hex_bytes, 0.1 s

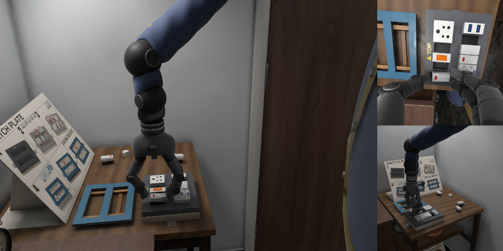R -100 488 730, 0 100 -2, 99 1 11, 47, tips 0 -35 176, 15 34 178, -15 34 178. Base. Camera 567, -1 38 93, 100 3 0

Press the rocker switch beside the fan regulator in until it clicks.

80086C7CD78D824800AFE800800800800800800800800800800800800
